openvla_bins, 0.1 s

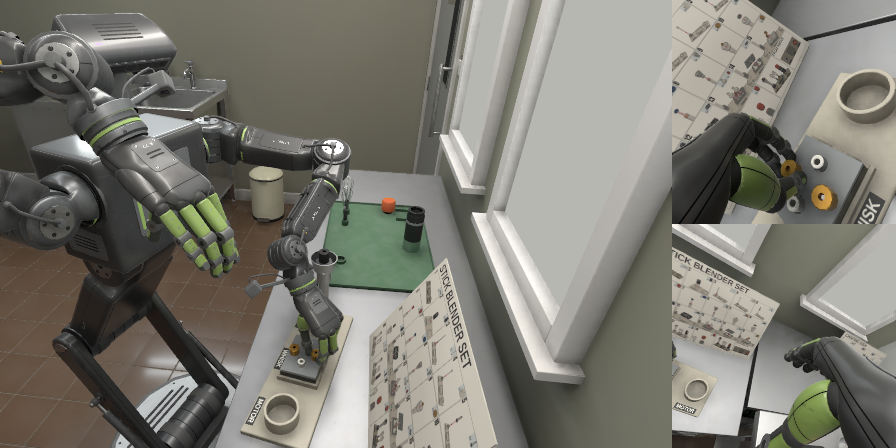R -180 26 490, -4 86 51, 92 23 -32, 96, tips 15 -12 123, 21 106 124, 4 106 125, -13 107 122, -28 104 102. L -41 271 839, -2 86 51, -70 -38 60, 8, tips 26 -35 123, 24 -64 126, 4 -53 123, -10 -43 56, -22 -42 51. Base. Camera 721, 3 -86 -51

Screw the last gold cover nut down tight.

128 128 128 128 128 128 255 128 128 128 128 128 128 128 128 128 128 128 128 128 128 128 128 128 128 128 128 128 39 128 130 128 128 126 128 128 126 128 128 128 128 128 128 128 128 128 128
